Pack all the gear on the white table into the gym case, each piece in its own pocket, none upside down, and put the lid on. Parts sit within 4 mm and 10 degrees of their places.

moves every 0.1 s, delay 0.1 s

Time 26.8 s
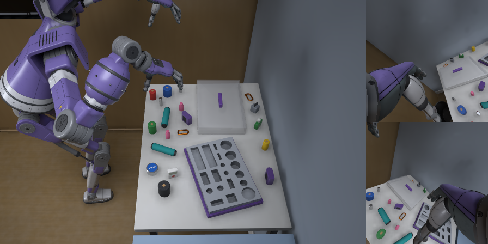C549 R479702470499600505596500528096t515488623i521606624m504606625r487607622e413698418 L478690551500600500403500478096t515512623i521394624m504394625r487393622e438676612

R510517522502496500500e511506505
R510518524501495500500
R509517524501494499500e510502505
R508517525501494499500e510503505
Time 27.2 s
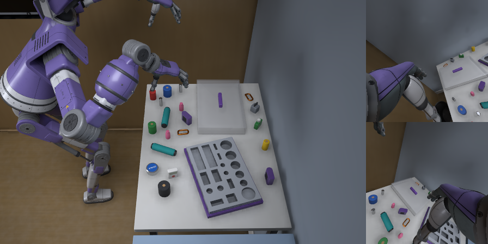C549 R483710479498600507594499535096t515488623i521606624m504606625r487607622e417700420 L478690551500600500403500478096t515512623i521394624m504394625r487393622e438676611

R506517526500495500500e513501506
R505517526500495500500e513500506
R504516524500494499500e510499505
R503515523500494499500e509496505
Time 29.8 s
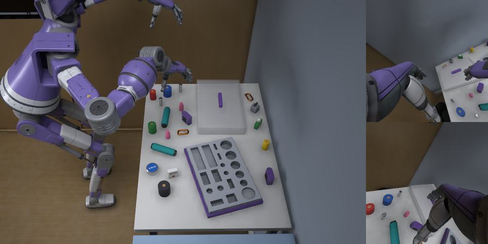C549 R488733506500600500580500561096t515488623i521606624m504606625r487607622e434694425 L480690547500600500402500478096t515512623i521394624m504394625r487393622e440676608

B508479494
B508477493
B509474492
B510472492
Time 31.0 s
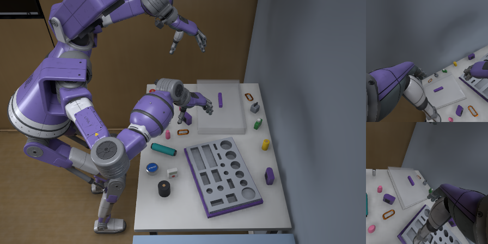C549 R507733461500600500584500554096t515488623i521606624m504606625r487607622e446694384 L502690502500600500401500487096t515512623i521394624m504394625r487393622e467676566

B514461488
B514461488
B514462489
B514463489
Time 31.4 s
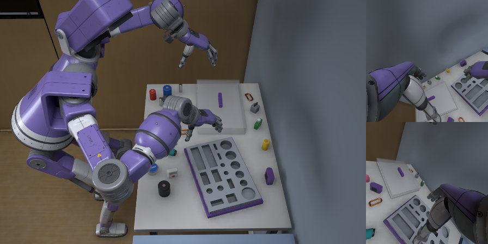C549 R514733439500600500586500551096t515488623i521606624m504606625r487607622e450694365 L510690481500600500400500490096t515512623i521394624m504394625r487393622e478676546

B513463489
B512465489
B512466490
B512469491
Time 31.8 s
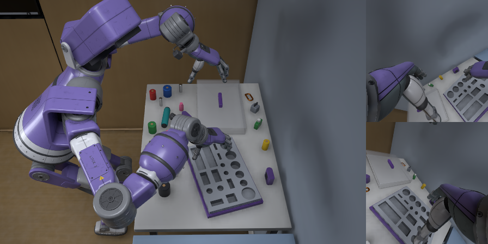C549 R520733419500600500588500548096t515488623i521606624m504606625r487607622e454694348 L518690461500600500400500494096t515512623i521394624m504394625r487393622e488676527

B511470491
B510472491
B509475492
B508477493
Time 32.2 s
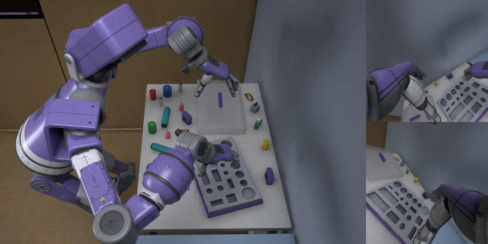C549 R524733403500600500589500545096t515488623i521606624m504606625r487607622e456694333 L523690445500600500400500496096t515512623i521394624m504394625r487393622e495676512

B507480494
B507483495
B506486496
B504489497
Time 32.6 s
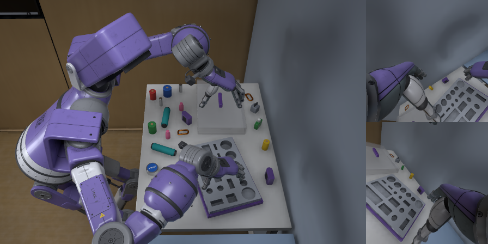C549 R526733392500600500590500544096t515488623i521606624m504606625r487607622e457694323 L527690434500600500400500498096t515512623i521394624m504394625r487393622e500676501

B502492497
B501495498
hold
hold
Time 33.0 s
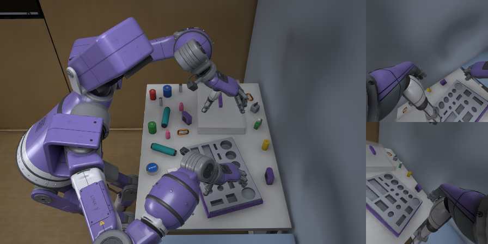C549 R527733387500600500590500543096t515488623i521606624m504606625r487607622e458694319 L528690429500600500400500499096t515512623i521394624m504394625r487393622e502676496

hold
hold
Ri501500500r500487501
Ri502500500m501500500r500460494
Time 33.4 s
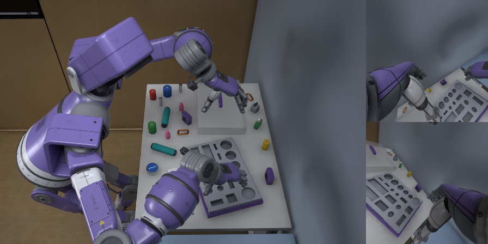C549 R527733387500600500590500543096t515488623i521606624m504606625r487607622e458694319 L528690429500600500400500499096t515512623i521394624m504394625r487393622e502676496

Rm502500500r502438468
Ri502500500m502500500r503447451
Rr503474451
hold
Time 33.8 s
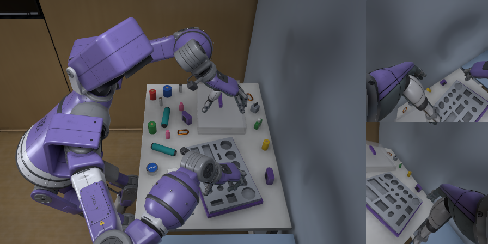C549 R527733387500600500590500543096t515488623i523605624m506606625r489545594e458694319 L528690429500600500400500499096t515512623i521394624m504394625r487393622e502676496

Rr500501490
Rt500501500i500497501m500499500r500500498
R497502506500499500500t500506501i500490501m500493500
R493504514500497500500t500511501i500485501m500488500
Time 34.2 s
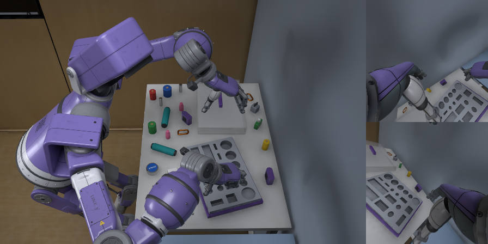C549 R527733387500600500590500543096t515488623i524605624m506606625r490541567e458694319 L528690429500600500400500499096t515512623i521394624m504394625r487393622e502676496

R487507526500494500500t500515501i500488500m500488500
R481510536500491500500t500513501i500490500m500488500
R477512543500490500500t500512500i500489500m500488500
R476513546500490500500t500512500i500488500m500488500
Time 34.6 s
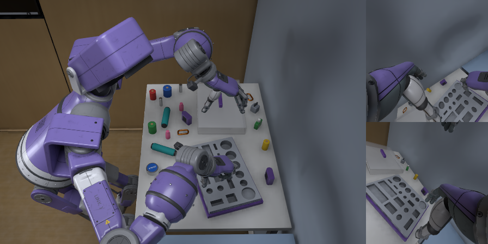C549 R522736398500600500586500550073t515503625i524589625m506593625r490540567e462696321 L528690429500600500400500499096t515512623i521394624m504394625r487393622e502676496

R476512546500490500500t500511500i500489500m500488500e527508518
R475513547500489500500t500511500m500488500e529509521
R476512546500489500500t500509500i500495500m500495500e530512525
R476513546500489500500t500502500i500496500m500495500e531514530
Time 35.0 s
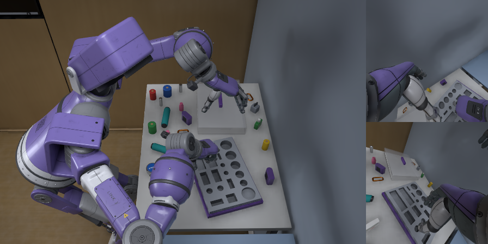C549 R512742418500600500577500563046t515516625i524576626m506578625r490540567e474700329 L528690429500600500400500499096t515512623i521394624m504394625r487393622e502676496

R477513545500490500500t500503500m500497500e530514534
R477512545501490500500t500504499i500496499m500496499r500500499e527516537
R476512546501489500500t500500499i500499500m500499500e526514541
R476513545500490500500t500501500
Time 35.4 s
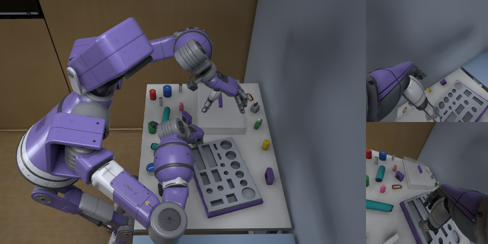C549 R501747438500600500566500575036t515521625i524572625m506572625r490540566e487707344 L528690429500600500400500499096t515512623i521394624m504394625r487393622e502676496

R476514545500490500500
R477515545500490500500
R477517545501489500500m500499500
R478518544501490500500
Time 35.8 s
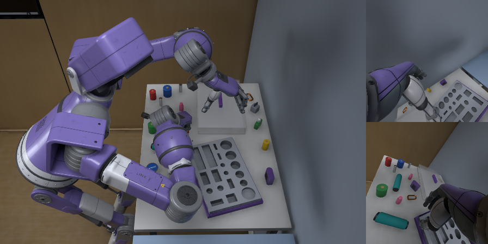C549 R491753458500600499554501584035t515522624i524572626m506573625r490540566e496714365 L528690429500600500400500499096t515512623i521394624m504394625r487393622e502676496

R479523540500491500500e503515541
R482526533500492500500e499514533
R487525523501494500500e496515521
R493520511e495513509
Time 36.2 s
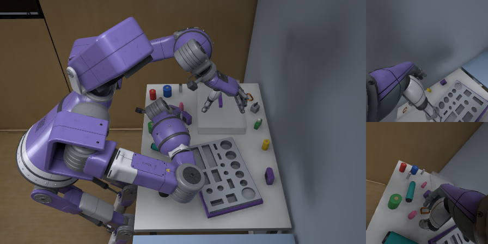C549 R482763476500600499541501591035t515522624i524572626m506572625r490540566e498721383 L528690429500600500400500499096t515512623i521394624m504394625r487393622e502676496

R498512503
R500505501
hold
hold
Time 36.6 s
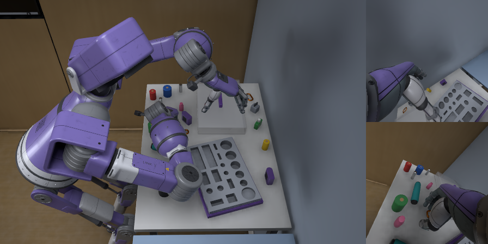C549 R480769479500600500539500592035t515522624i524572626m506572625r490540566e497724385 L528690429500600500400500499096t515512623i521394624m504394625r487393622e502676496

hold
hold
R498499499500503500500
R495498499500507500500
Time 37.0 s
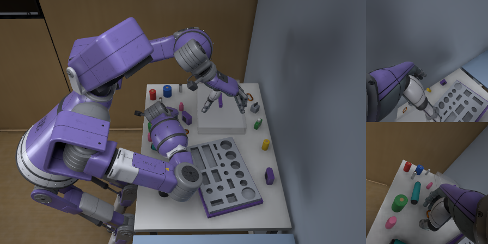C549 R480769479500600500539500592035t515522624i524572626m506572625r490540566e497725385 L528690429500600500400500499096t515512623i521394624m504394625r487393622e502676496

R492497498500512500500
R490496498500516500500
R489495498500518500500
R488495498500518500500e494510520
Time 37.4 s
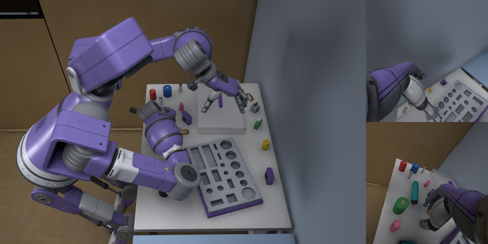C549 R477768478500600500554500584035t515522624i524572626m506572625r490540566e495728388 L528690429500600500400500499096t515512623i521394624m504394625r487393622e502676496

R487495498499519500500e494509522
R487496498499519500500e492511524
R488497498500518500500e487516523
R488498498500518500500e484519522
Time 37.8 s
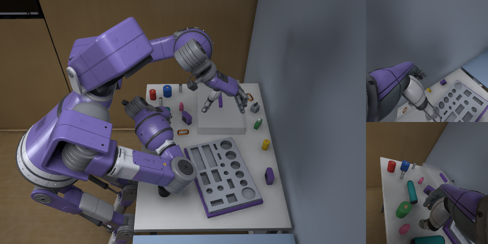C549 R471766477500600500576500565035t515522624i524572626m506572625r490540566e492733397 L528690429500600500400500499096t515512623i521394624m504394625r487393622e502676496

R488500498500518500500e488510522
R489504498499516500500e505484524
R493508499499511500500e509480517
R497511499499506500500e502494507
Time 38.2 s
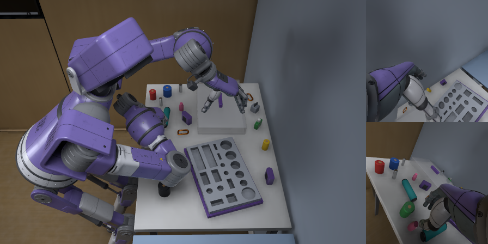C549 R466766476500600500590500543035t515522624i524572626m506572625r490540566e489735407 L528690429500600500400500499096t515512623i521394624m504394625r487393622e502676496

R498508499500503500500
hold
hold
hold
